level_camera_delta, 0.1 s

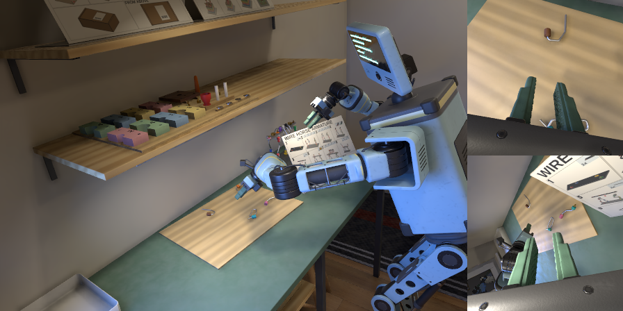R 287 582 1602, -74 66 -16, 60 75 28, 21. L -69 794 1369, -67 73 11, 44 27 86, 24. Base. Camera 916, -5 40 92, 99 12 0

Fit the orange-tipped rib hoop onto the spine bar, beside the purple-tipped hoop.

R500500500 L478515492508486491500
